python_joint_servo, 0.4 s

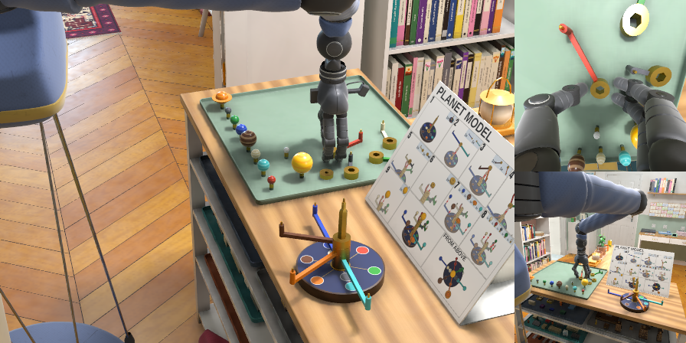R joints 91 16 -116 93 -65 -1 -101, 748 0 26, 0 0 -100, -5 -100 0, 42, tips 0 -33 176, 15 32 178, -15 32 178. Torso joints 777. Base. Camera 273 -1669 1047, 15 83 -53, 98 -18 -1
arm.servo_j([1.581, 0.286, -2.020, 1.623, -1.129, -0.021, -1.759])
arm.gripper.move(0.042)
arm.move_thumb(0.000, -0.033, 0.176)
arm.move_index(0.015, 0.032, 0.178)
arm.move_middle(-0.015, 0.032, 0.178)
torso.move(0.777)
base.move(0.000, 0.000, 0.000)

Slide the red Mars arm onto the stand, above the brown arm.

arm.servo_j([1.580, 0.284, -2.022, 1.621, -1.129, -0.021, -1.760])
arm.gripper.move(0.010)
arm.move_thumb(0.000, -0.019, 0.175)
arm.move_index(0.015, 0.018, 0.177)
arm.move_middle(-0.015, 0.019, 0.177)
